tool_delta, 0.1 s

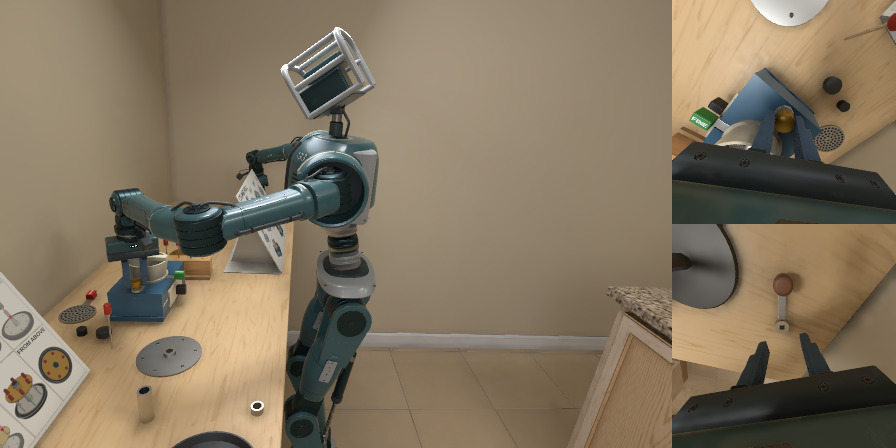R -325 538 1804, 14 98 11, -65 0 76, 44. L -465 498 861, -1 100 0, -83 0 -55, 25. Base. Camera 606, 3 33 94, 100 -8 0

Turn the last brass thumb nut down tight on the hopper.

R500500500 L500500500500500534475 B500500500
